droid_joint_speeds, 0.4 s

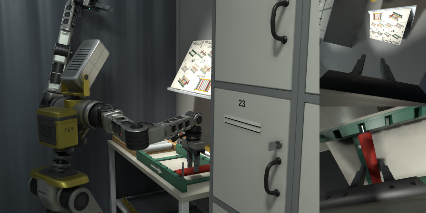R joints 101 118 -95 111 -93 96 -162, 214 -550 56, 0 0 -100, 43 90 0, 41. L joints 167 -6 130 16 111 102 164, 312 43 757, 40 -87 -28, 88 45 -13, 41. Torso joints 355. Camera -980 -1346 551, 76 62 -16, 63 -78 -1

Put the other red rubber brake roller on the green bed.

[-0.29, -0.16, 0.67, 0.11, 0.40, 0.29, 0.31, 0.65, 0.03, -0.04, 0.00, 0.11, 0.00, 0.02, -0.06, 0.63, 0.003]
